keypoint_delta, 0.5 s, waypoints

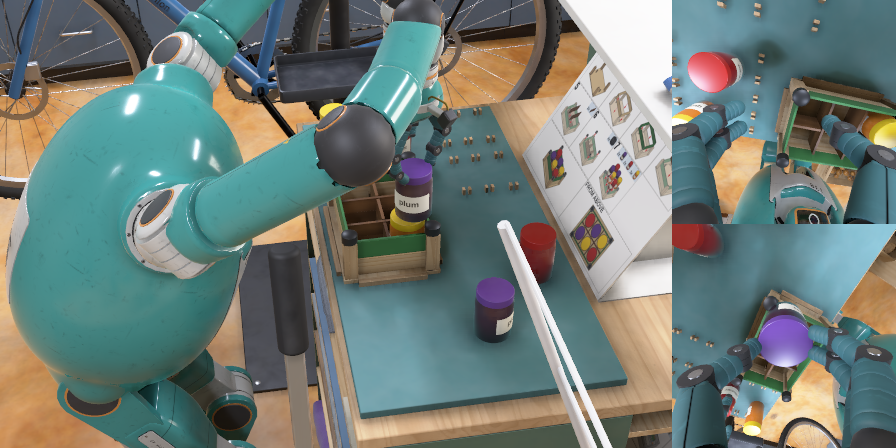R 89 832 1207, 0 100 0, -80 -1 -60, 45, tips 0 -31 145, 12 31 146, -12 32 146. L 81 877 1426, 0 100 0, 29 0 -96, 76, tips 0 47 145, 12 -46 146, -12 -46 147. Base. Camera 1935, -2 62 79, 100 4 0

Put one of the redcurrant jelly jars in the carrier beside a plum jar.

R484519592489500492512501510t500529489i500476493m500476493 L498529609511500500490499502t500500500i500500500m500499500 B500500500
